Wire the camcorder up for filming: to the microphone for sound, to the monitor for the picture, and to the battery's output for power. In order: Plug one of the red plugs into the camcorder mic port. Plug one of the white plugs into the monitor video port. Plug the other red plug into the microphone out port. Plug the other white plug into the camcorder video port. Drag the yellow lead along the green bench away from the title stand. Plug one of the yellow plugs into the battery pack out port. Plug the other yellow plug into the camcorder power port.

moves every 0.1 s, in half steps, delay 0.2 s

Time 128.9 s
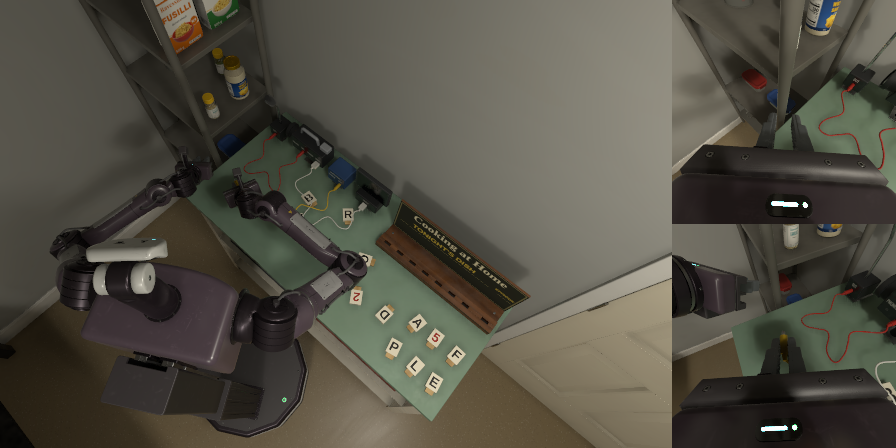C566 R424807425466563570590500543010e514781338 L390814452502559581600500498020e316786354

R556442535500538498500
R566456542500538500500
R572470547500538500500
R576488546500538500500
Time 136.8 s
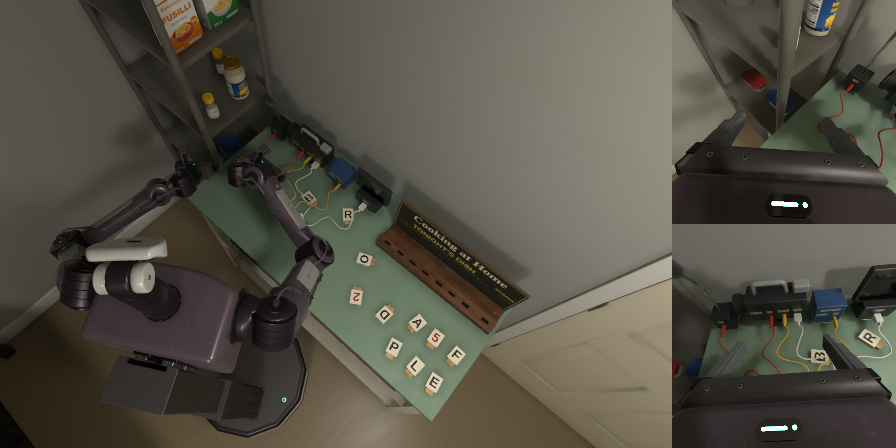C566 R461807444551564558575500434110e491784350 L390814452502559581600500497110e317786354

hold
hold
hold
hold
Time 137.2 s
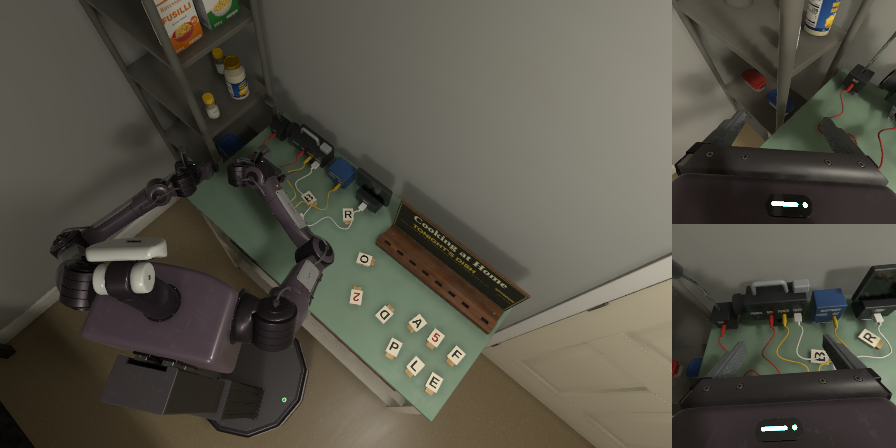C566 R461807444551564558575500434110e491784350 L390814452502559581600500497110e317786354

hold
hold
hold
hold
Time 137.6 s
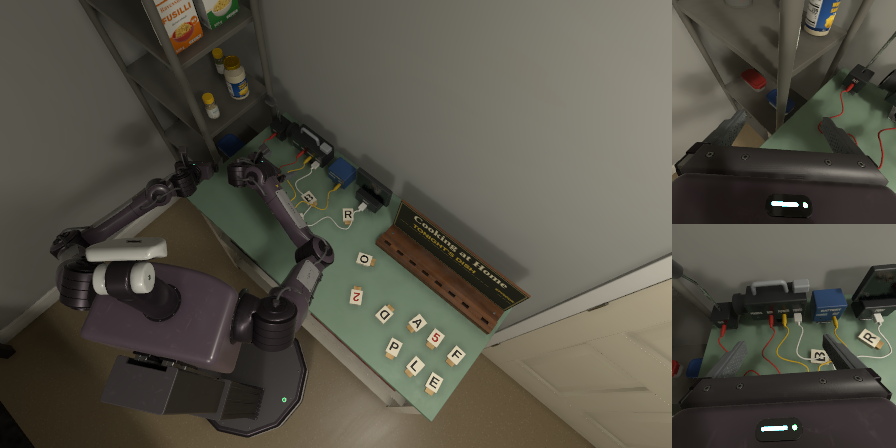C566 R461807444551564558575500434110e491784350 L390814452502559581600500497110e317786354

done
